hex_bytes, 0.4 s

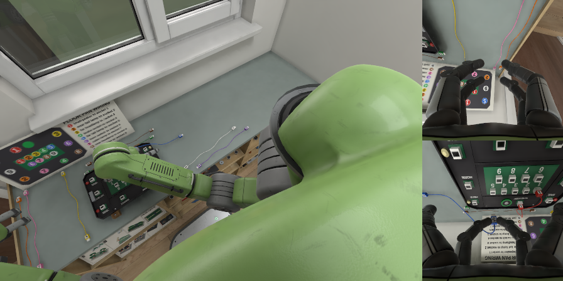R -307 611 256, -27 89 38, -81 0 -58, 126, tips 19 -98 131, 18 103 128, -18 14 146, -18 -9 145. L -612 581 28, -36 87 34, -69 0 -73, 30, tips 18 23 147, 18 -23 146, -18 -23 147, -18 23 147. Base. Camera 728, 0 87 49, 100 0 0

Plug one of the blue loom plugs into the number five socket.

8277F385A7B27E27C8000800800800800800800800800800800800800800800800800800800C3B800800800800800800800800800800800800800800800
